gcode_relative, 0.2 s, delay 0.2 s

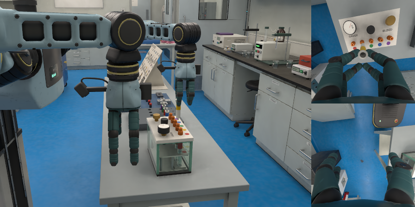R 349 -384 279, 0 0 -100, 0 100 0, 112, tips 19 -66 131, 19 66 131, -19 66 131, -19 -66 131. L 531 -5 241, 0 1 -100, 5 100 1, 10, tips 19 13 131, 19 -14 131, -19 -9 129, -19 7 129. Base. Camera 375 -918 540, 6 95 -32, 100 -7 0

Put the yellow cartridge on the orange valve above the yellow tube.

T2 G91 G1 X0.0 Y0.0 Z0.0 A0.0 B0.0 C0.0 S0.0
T2 M100 (thumb) 0.0 0.9 0.5
T2 M100 (index) 0.0 -1.0 0.5
T2 M100 (middle) 0.0 -1.0 0.5
T2 M100 (ring) 0.0 1.7 0.9
